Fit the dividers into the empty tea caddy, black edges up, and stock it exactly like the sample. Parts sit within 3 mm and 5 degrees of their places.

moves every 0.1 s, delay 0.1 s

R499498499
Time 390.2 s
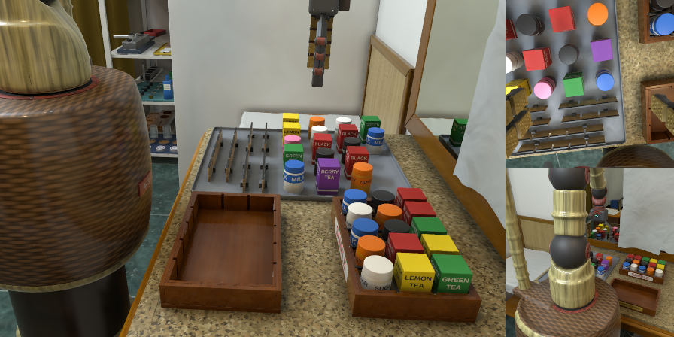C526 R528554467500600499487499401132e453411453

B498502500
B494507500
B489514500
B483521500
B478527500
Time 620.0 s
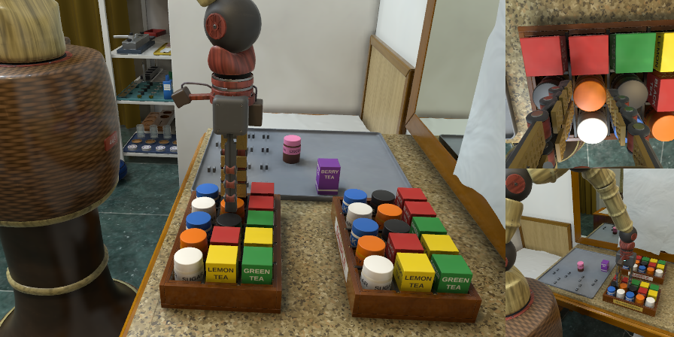C526 R488592416499600500497500400043e435437451

R499498501
hold
hold
R499488501500500500540
R499477500500500500540
R496461493500500499540
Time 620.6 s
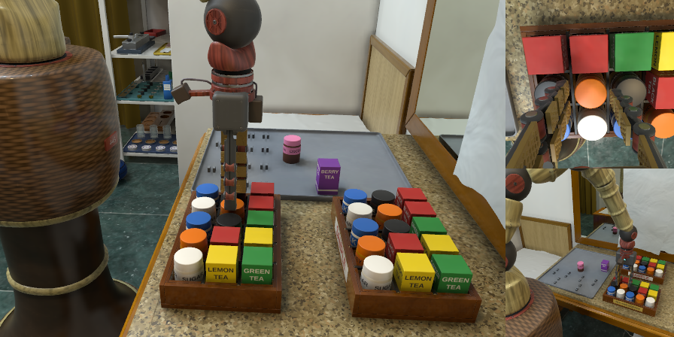C526 R488589415499600500497500400048e435436451

R491453486500500500540
R489456477500500500540
R487467475500500500540
R490479480500500501540
R494486488500500501540
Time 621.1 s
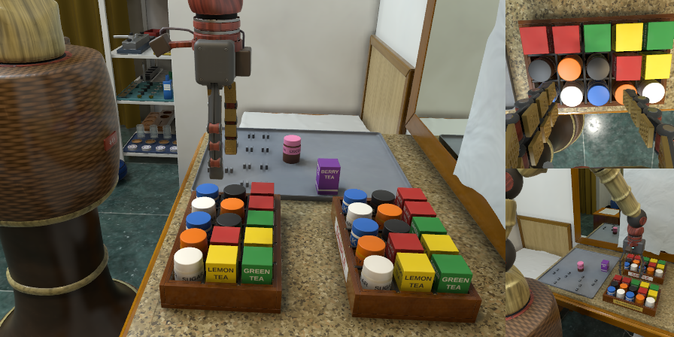C526 R483569405500600500497500400083e424425452

R497493496500500501540
R499496499500500500536
R499498501
hold
hold
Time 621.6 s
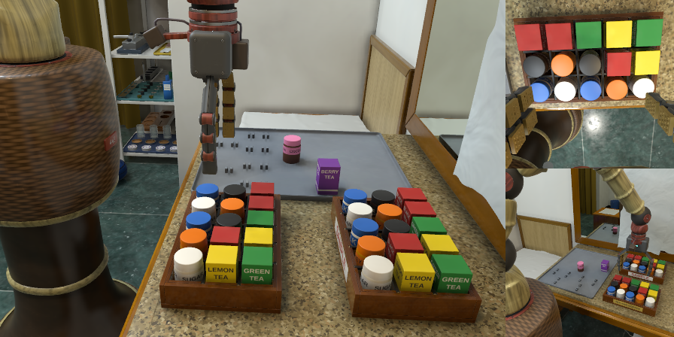C526 R482567403499600500497500400127e423424451

hold
hold
hold
hold
hold
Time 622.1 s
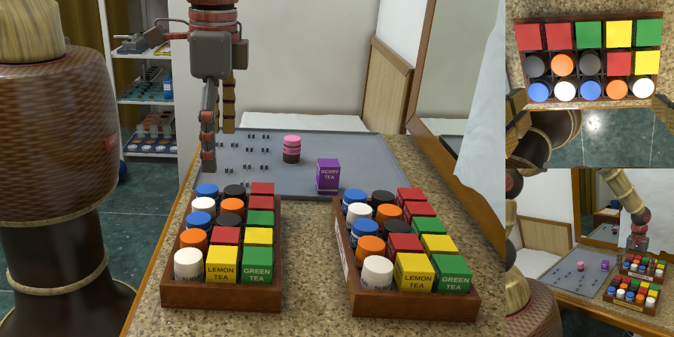C526 R482567403499600500497500400132e423424451

hold
hold
hold
hold
hold
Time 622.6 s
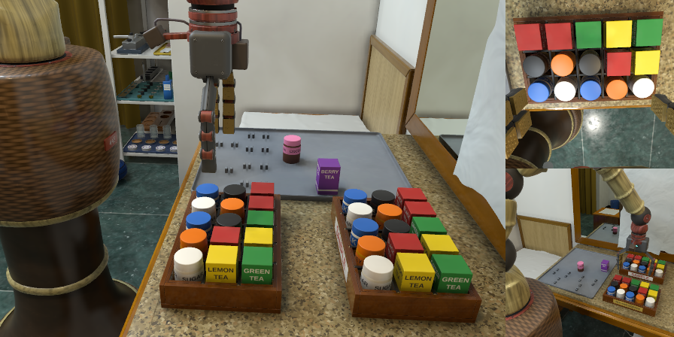C526 R482567403499600500497500400132e423424451

done
